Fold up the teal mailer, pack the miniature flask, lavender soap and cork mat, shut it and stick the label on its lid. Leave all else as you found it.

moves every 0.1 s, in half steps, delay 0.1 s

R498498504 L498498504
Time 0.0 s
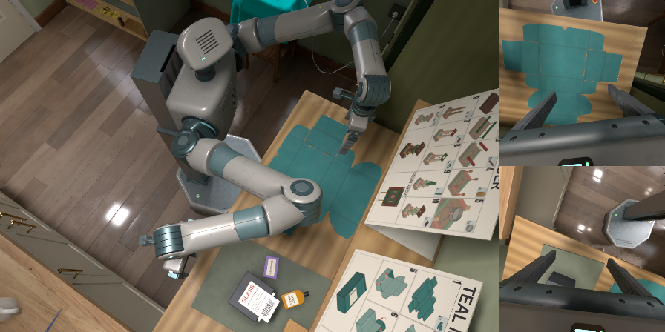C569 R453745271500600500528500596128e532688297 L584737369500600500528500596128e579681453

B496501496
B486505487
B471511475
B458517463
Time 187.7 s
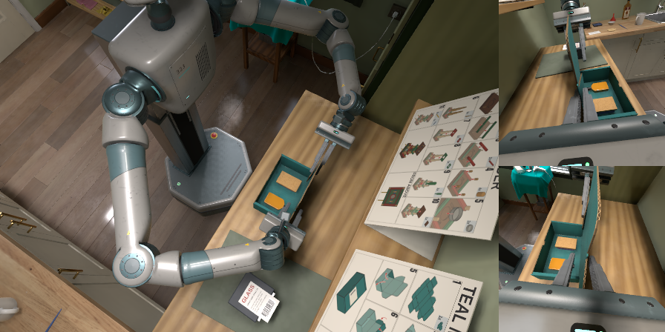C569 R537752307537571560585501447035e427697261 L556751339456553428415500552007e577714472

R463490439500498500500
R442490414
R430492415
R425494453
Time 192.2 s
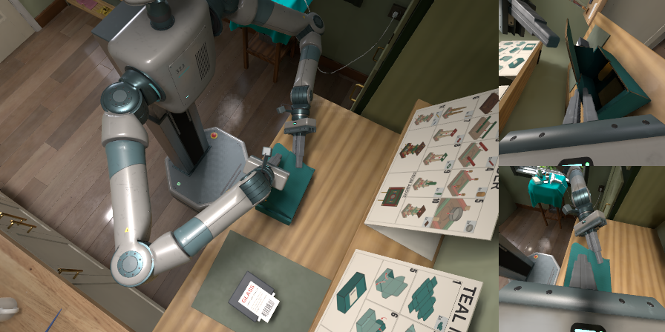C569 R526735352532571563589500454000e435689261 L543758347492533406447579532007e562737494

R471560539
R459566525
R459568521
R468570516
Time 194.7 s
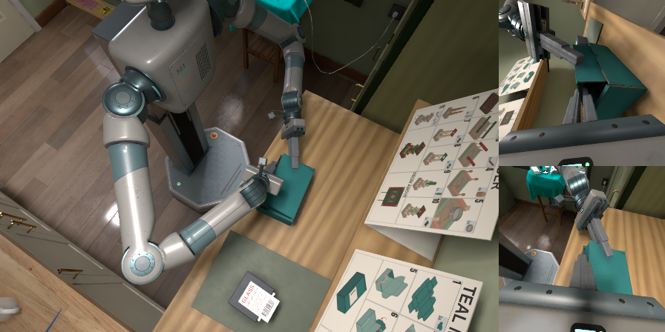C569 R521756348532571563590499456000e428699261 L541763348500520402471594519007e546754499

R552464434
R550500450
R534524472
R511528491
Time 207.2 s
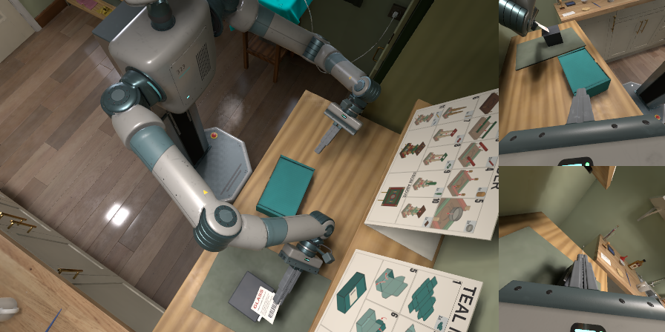C569 R519749235457536417419445519000e474679278 L561753360448567447428500570000e565738469

R508484531521454492500
R508484533521454494500
R508484535521454494500
R510484537521454496500
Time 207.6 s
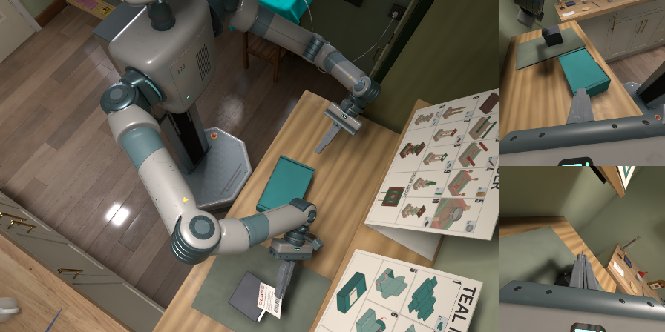C569 R521747239478545414415448495000e466673273 L562753360448567447428500570000e565738469

R509484539521452496500e433460472
R511484544520452500500e438464476
R511484546518450500500e436464478
R510484548516450502500
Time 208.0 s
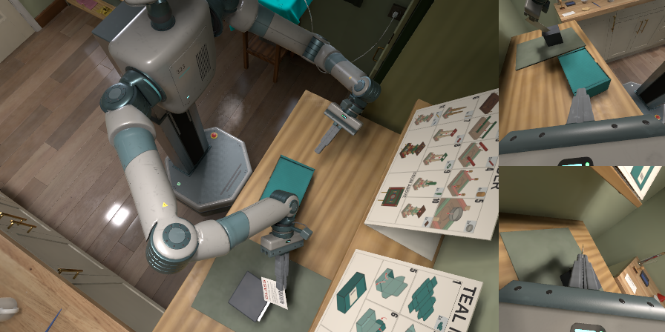C569 R522744244501555416419451467000e454666268 L561753360448567447428500570000e565738469

R510486550516450502500
R512484552514450502500
R512486554514450504500
R511486556512450503500
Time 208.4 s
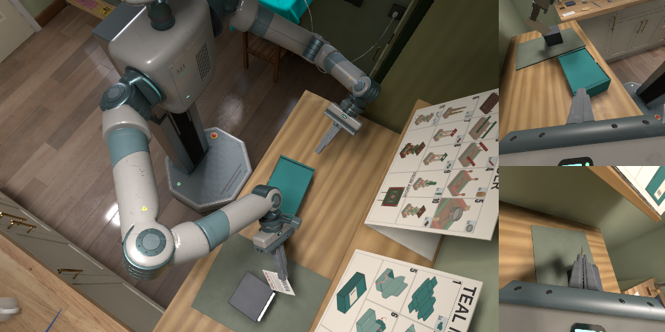C569 R524742252522562425432454442000e443662265 L561753360448567447428500570000e565738469

R511486556510450503500
R511486558508448503500e435514484
R513486560508448503500
R511488562506448503500
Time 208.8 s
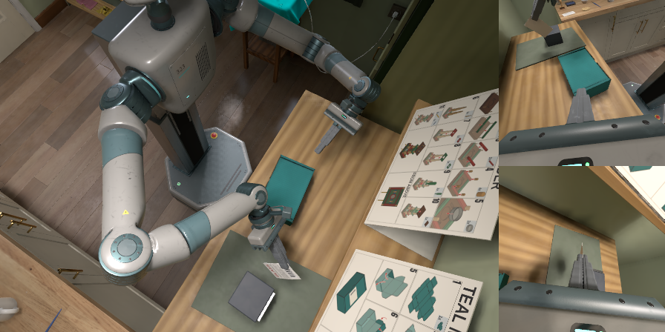C569 R527740260540566437452457424000e433660262 L561753360448567447428500570000e565738469

R511488562504448502500
R510490564502446500500e445516491
R510490564500446498500e445526491
R510490564500448496500e445526491
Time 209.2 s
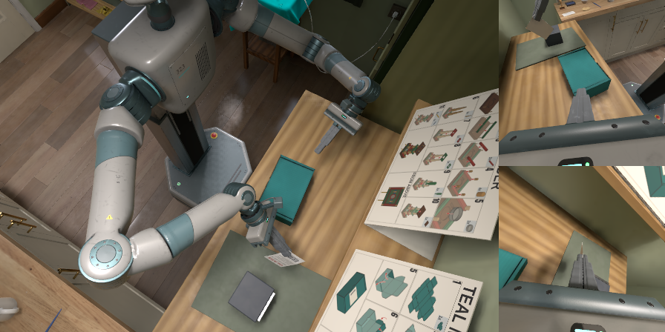C569 R529739270555569452476458412000e424662261 L561753360448567447428500570000e565738469

R508490563498448496500e452518494
R510492564499448494500e452518494
R508492565499448494500e452528494
R508494565499448492500
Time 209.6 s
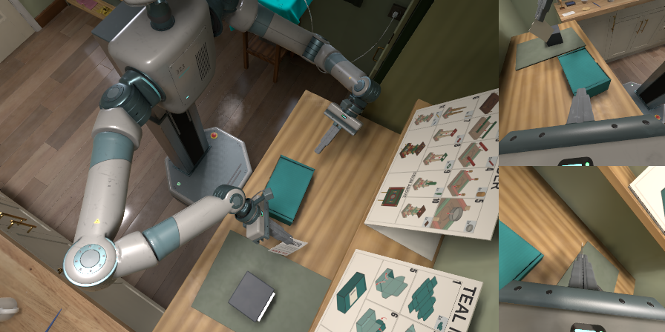C569 R531738279567567470501458409000e415665259 L561753360448567447428500570000e565738469

R506494565499448490500
R506496563500448486500e466512500
R504496563500448486500e470504500
R505498561500450484500e480498502
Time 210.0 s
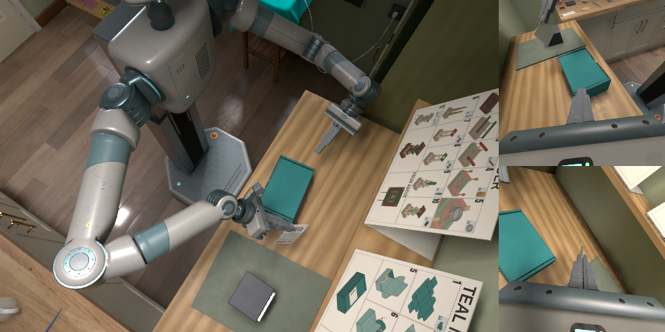C569 R532737289576564490524457413000e408669259 L561753360448567447428500570000e565738469

R505498561502450484500
R503500559504450482500
R503500557504450482500
R501500557506450481500
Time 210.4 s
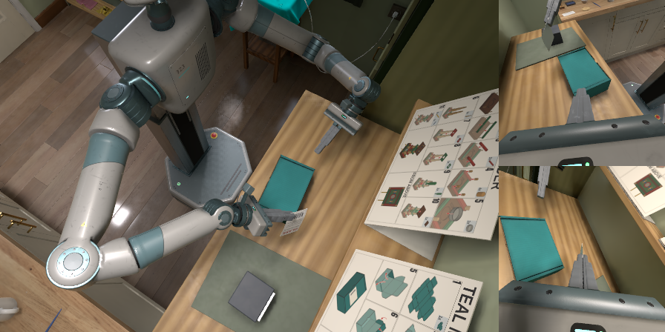C569 R533737300582556515545454424000e404669259 L561753360448567447428500570000e566738469

R499502556506452481500
R499502554508452481500
R497504554510452481500
R498504550512452481500e564480502
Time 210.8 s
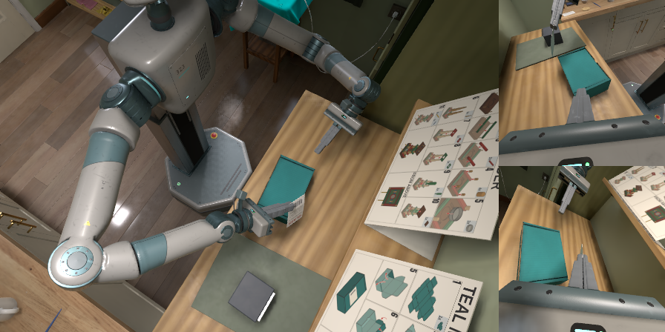C569 R533738308580546538559451436000e409665260 L561753360448567447428500570000e566738469

R496506550514452484500
R494508548514452484500
R492510547516452484500
R492510545516452484500
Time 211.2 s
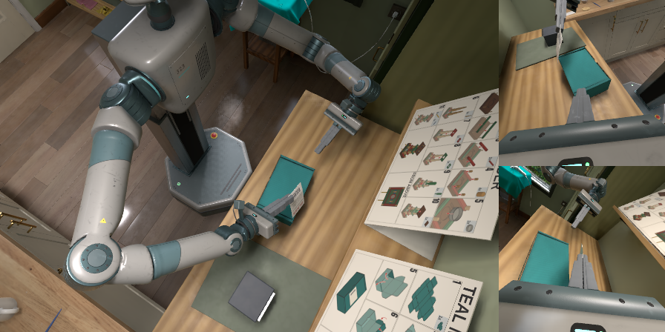C569 R533739314572537558568449447000e417664260 L561753360448567447428500570000e565738469

R491510543518454486500
R492508531513466490500
hold
hold
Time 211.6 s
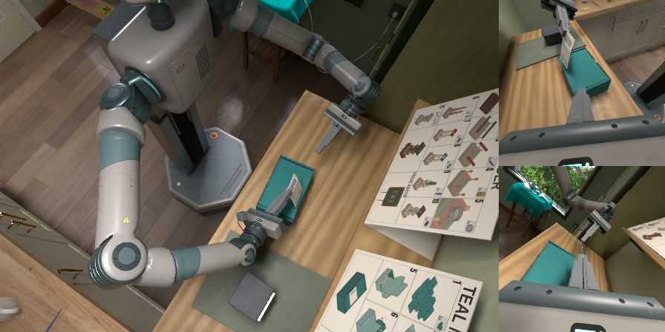C569 R532741320558525577576448461000e429668260 L562753360448567447428500570000e565738469

hold
R498496504
hold
hold
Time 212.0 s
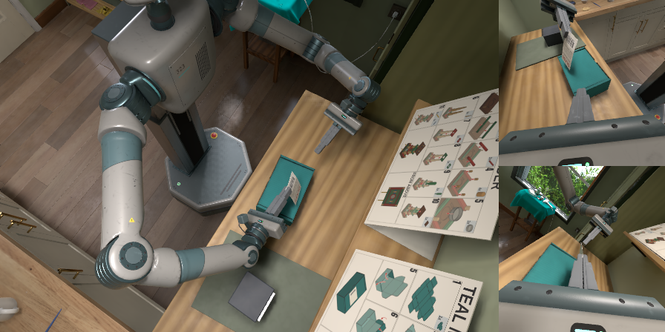C569 R532741321556524580576447462000e430669261 L561753360448567447428500570000e565738469

hold
R502496504
R503496504
hold
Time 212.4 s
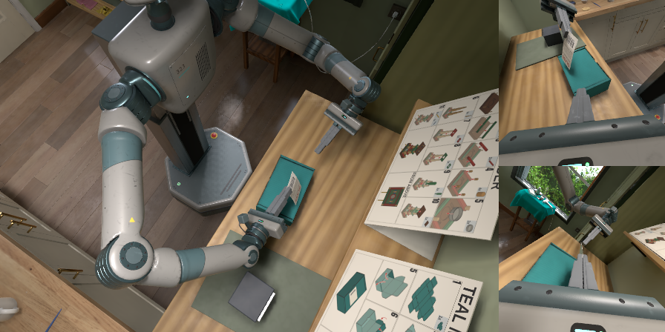C569 R532741321556524580576447462000e430669261 L561753360448567447428500570000e565738469

R502498502
hold
hold
R496518503500504500500 L481504474
R493538505500506500500 L465512443
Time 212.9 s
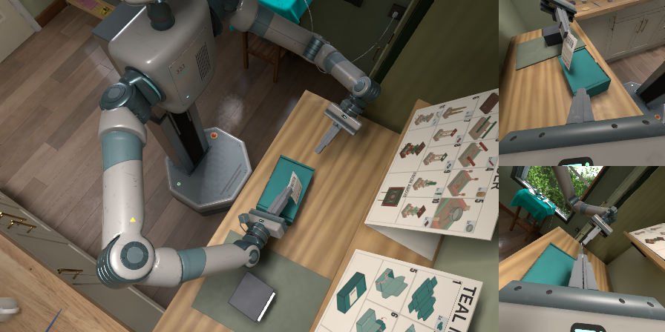C569 R533741321556524580576447462000e431669261 L561753360448567447428500570000e565738469

R480550512500506500500 L448518415
R468548516 L441518404
R457546521 L441518402
R455546523 L441518404
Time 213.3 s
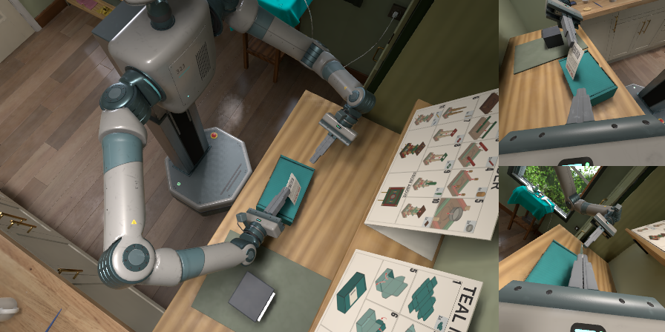C569 R531748323558524578575447460000e430673260 L555755349448567447429500570000e564739460

R461550523 L443518404e475514410
R467556520 L443518406
R476560515 L443520404
R482560512 L444520411
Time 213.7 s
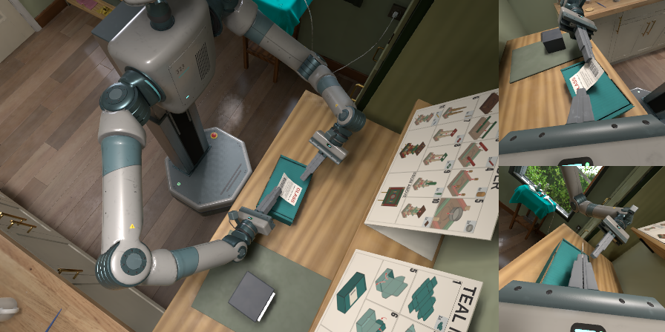C569 R524757326558523578575447460000e426681259 L545759332448567447429499570000e559742443

R489544509 L460528435
L476538465
L489546491
L496546503
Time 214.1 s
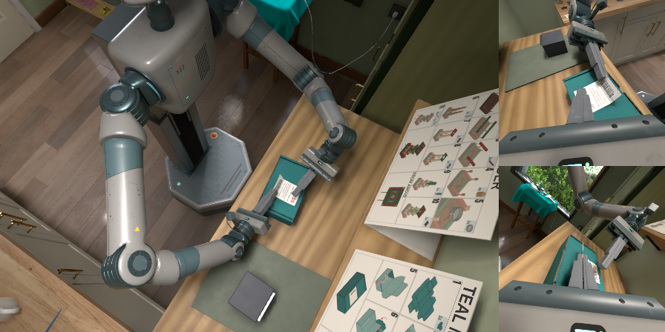C569 R522764327558523578575447460000e427685260 L539764321448567448429499570000e556744437

R500498504 L497534506
R500498502 L497516506
L493498507
L487486510
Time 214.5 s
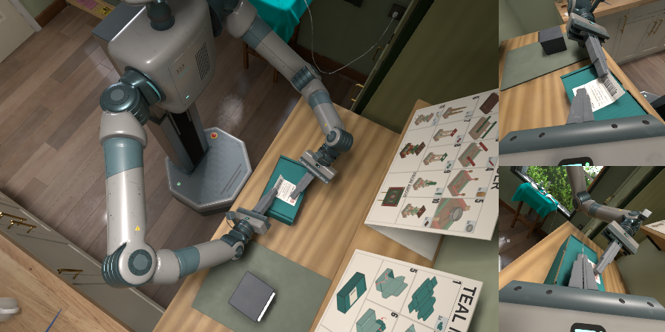C569 R522764327558524578575447460000e427685260 L538768321448567447428500570000e555745438

L474482515
L465480520
L467492520
L476508515
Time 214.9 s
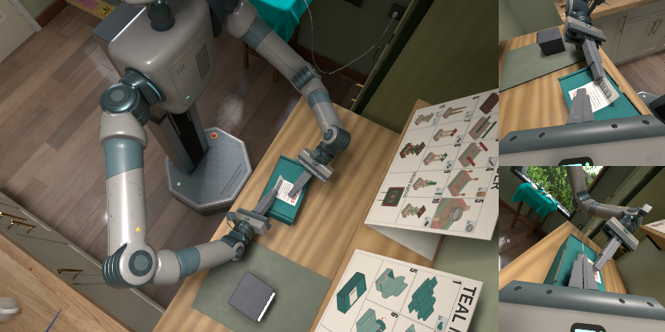C569 R522764327558524578575447460000e427685260 L535766323448567447428500570000e555746440

L487518510
L493524507
hold
R500498502500500500514 L497514506
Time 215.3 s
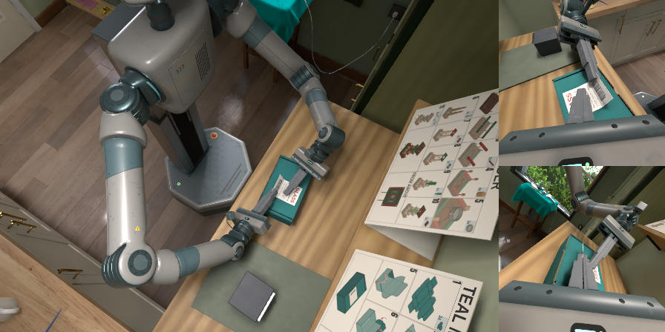C569 R522764327558524578575447460000e427685260 L533767324448567447428500570000e554747441

hold
L498514504502500500500
hold
R498498500
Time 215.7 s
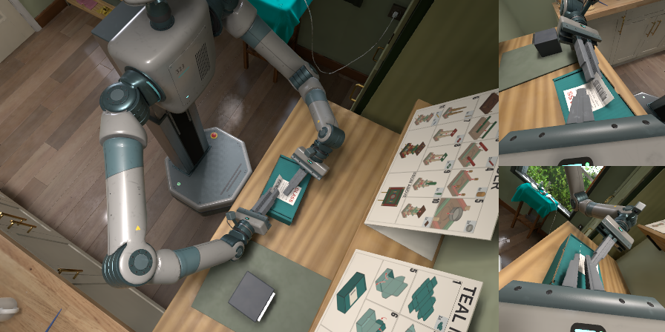C569 R522764327558524578575447460014e427685260 L532768324448566446428500570000e554748441

R495496493
R490494487
R484492480
R479488475
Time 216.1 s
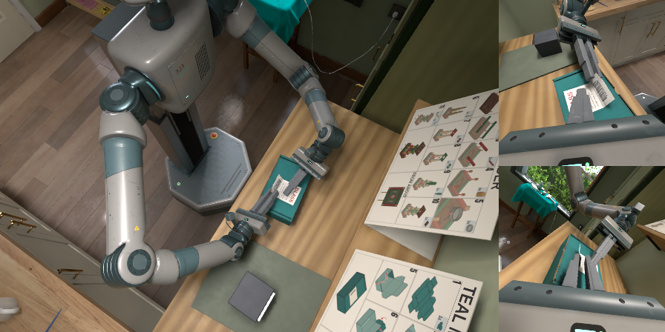C569 R521763326558524578575447460014e426684259 L532768324448566446428500570000e554748441

R474474469 L497504506e495504493
R470456462 L497496506
R467444456 L497488506
R465440457 L493482505
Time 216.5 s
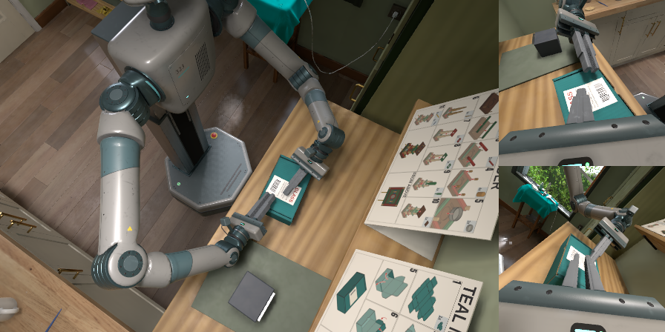C569 R517759320558524578575447460014e420680259 L532768325448567447428500570000e553748441

R473454471 L478478513
R484472486 L459480525
L446486532
L444490533
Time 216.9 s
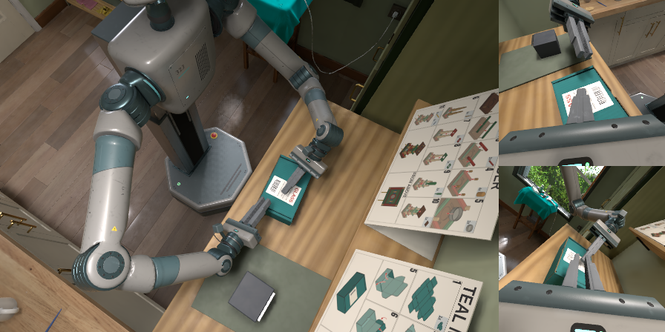C569 R513753315558524578575447460014e415675259 L528765327448567447428500570000e553749443

R500498502 L457502525
L474516517
L487528508
L493530505
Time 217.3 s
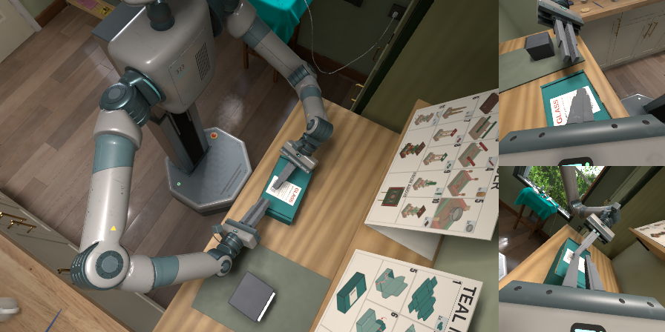C569 R513753315558524578575447460014e415675259 L522766330448567447428500570000e552752445

L498524504
hold
hold
hold
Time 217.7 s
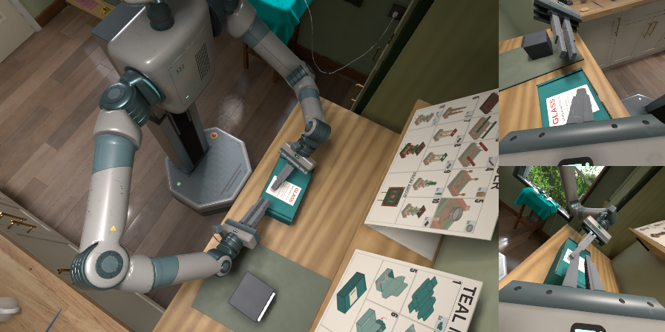C569 R513753315558524578575447460014e415675259 L522768330448566446428500570000e551752446

hold
L500510504
R500498500500500500505 L499506506
R499492492 L503478512
R496486483500500500505 L509448523502498498512
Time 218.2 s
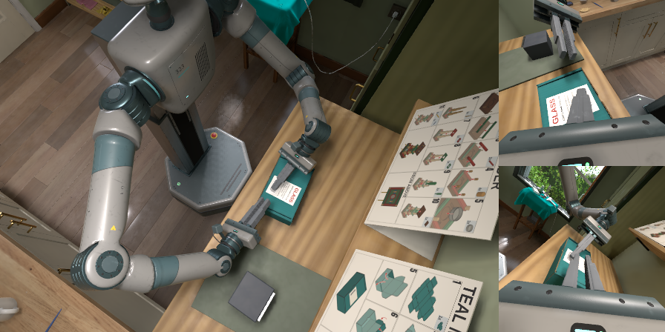C569 R513753315558524578575447460019e415675259 L522768330448566446428500570000e551752446

R495480475 L529426544
R493478473500500500505 L548424566500496500516e535470545
R493478473 L564436584500494500500
R493480471498500500505 L571444593500494500509
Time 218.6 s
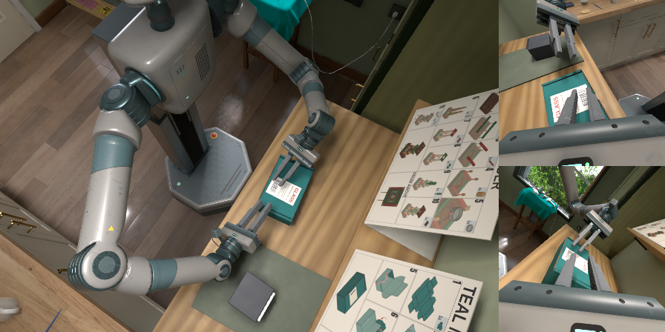C569 R513751311558523578575447460029e413674259 L525760335449567446427500569021e555749450

R493480471 L575448596500494500500
R494478469500500500505 L577448594500494500510
R494480469e488496501 L577448594
R493480471 L572452589500496500500
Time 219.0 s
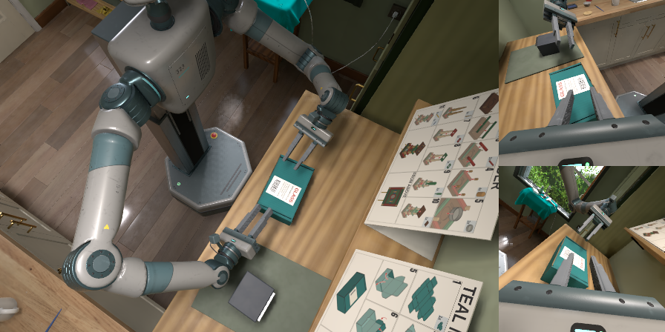C569 R512748306558524578575447460039e412672259 L537751349451567444425500566040e561744463

R496484481 L552464567
L530478538500498500500
hold
R498498500
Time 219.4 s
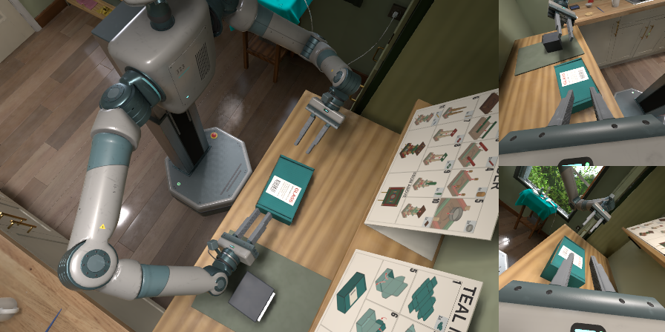C569 R511745302558524578575447460039e410671259 L547745361452567443424500564040e564740473

hold
hold
hold
R500498504
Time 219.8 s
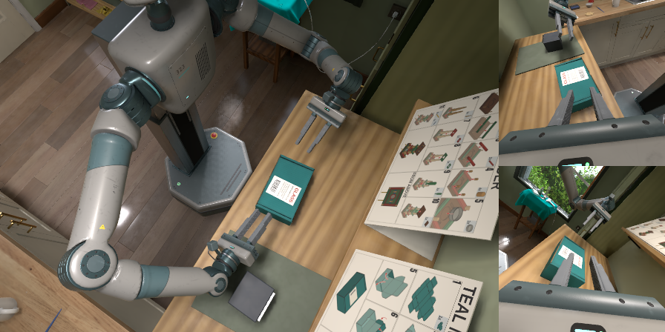C569 R511745302558524578575447460039e410671259 L547745361452567443423500564040e564740473

R500498504 L499498506
hold
R498498504
hold
hold
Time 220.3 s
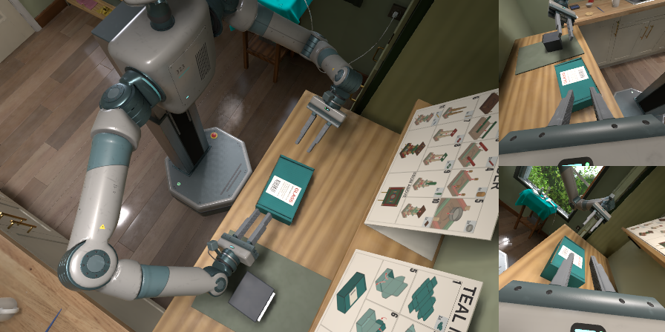C569 R511745302558524578575448460039e409671259 L547745361452567443423500564040e564740473

hold
hold
hold
hold
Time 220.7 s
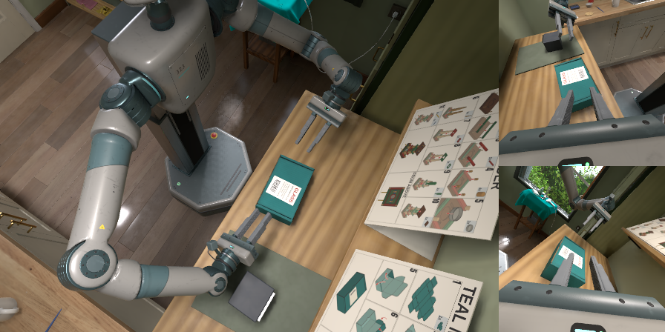C569 R511745302558524578575447460039e409671259 L547745361452567443423500564040e564740473

hold
L500498504
hold
hold
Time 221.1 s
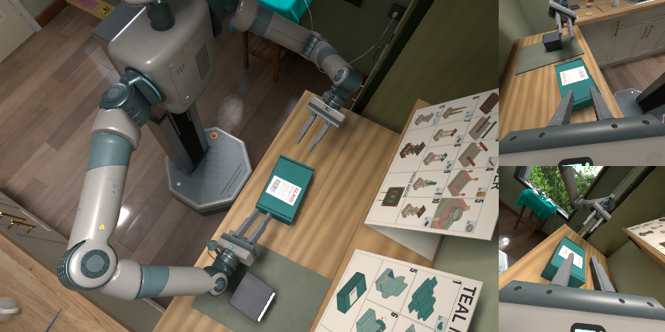C569 R511745302558524578575447460039e409671259 L547745361452567443423500564040e564740473

done
